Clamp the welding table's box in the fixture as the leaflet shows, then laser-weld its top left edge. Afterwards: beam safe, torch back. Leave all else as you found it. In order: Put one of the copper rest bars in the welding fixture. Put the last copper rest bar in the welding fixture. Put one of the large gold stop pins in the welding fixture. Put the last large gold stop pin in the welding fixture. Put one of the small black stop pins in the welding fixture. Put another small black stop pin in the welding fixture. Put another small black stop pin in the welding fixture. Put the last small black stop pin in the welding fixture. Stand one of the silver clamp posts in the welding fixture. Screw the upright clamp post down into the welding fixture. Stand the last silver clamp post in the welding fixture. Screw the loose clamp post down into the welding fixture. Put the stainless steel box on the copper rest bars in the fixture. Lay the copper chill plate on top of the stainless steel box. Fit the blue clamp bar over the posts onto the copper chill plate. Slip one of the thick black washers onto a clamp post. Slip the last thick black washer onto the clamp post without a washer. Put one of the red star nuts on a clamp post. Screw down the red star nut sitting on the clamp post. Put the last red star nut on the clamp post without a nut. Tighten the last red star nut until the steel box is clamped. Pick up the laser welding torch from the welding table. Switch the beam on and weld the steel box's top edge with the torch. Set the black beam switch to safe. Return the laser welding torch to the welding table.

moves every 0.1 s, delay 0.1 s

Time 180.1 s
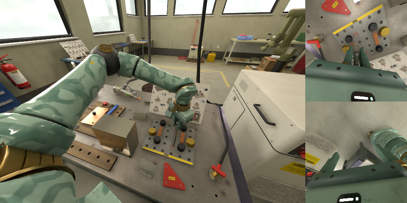C536 R625594203500600500415500448110e596516140 L529606334500600500447500585034e461525335 E533537

L499500499500467500500
L500500500500452500500e500500500
L500500500500445500500
L500500500500444500500
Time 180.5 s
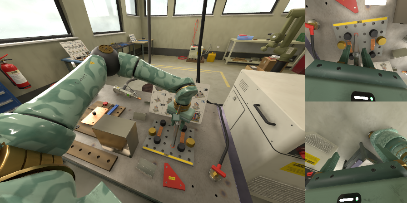C537 R625594203500600500415500448110e596516140 L529606334500600500411500545034e461526335 E533537

L499500500500444500500
L499499500500444500500
L500499499500444500500
L500500499500444500500
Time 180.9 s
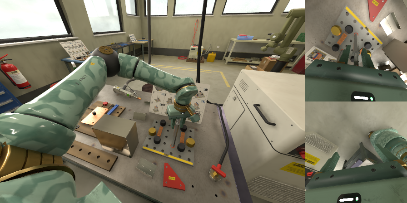C537 R625594203500600500415500448110e596516140 L529606334500600500406500466034e461527336 E533537

L500500500500444500500
L500500500501444500500
L499500500501444500500
L499500499500444500500
